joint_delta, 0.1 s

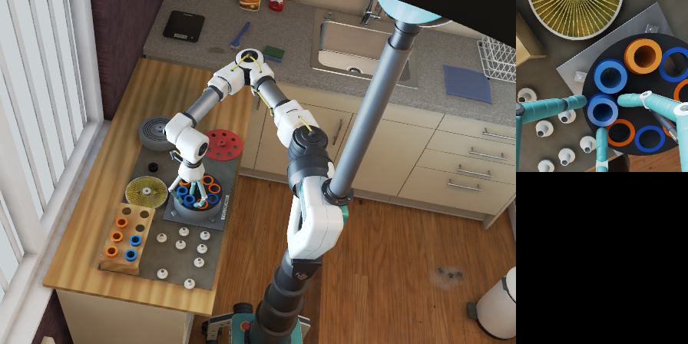R joints 90 71 -102 124 -97 80 36, 358 -257 104, 0 0 -100, -95 -31 0, 45, tips 0 -29 199, 25 15 199, -25 15 199. Torso joints 477. Base. Camera 387 828 1610, -14 -62 -77, -99 5 14

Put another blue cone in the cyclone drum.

R514487513494520518504502t500499501i500500500m499500500 B500500500
